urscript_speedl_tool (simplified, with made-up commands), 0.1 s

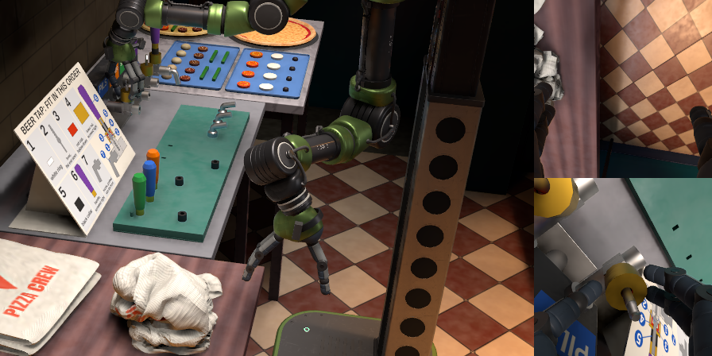R -327 864 1934, 14 98 -10, 79 -17 -59, 40, tips 0 -29 145, 12 28 147, -12 28 147. L 90 891 1180, -12 98 -15, 99 10 -13, 126, tips 0 75 145, 12 -74 147, -12 -74 147. Base. Camera 994, 3 50 87, 100 -6 0

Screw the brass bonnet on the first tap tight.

right: speedl(in_tool([0.000, 0.000, 0.000, 0.00, 0.00, 0.00]), a=5)
right: rq_move(175)
right: set_thumb([0.000, 0.000, 0.000])
right: set_index([0.000, 0.000, 0.000])
right: set_middle([0.000, 0.000, 0.000])
left: speedl(in_tool([0.000, 0.000, 0.000, 0.00, 0.00, 0.00]), a=5)
left: rq_move(0)
left: set_thumb([0.000, 0.000, 0.000])
left: set_index([0.000, 0.000, 0.000])
left: set_middle([0.000, 0.000, 0.000])
set_base([0.000, 0.000, 0.00])
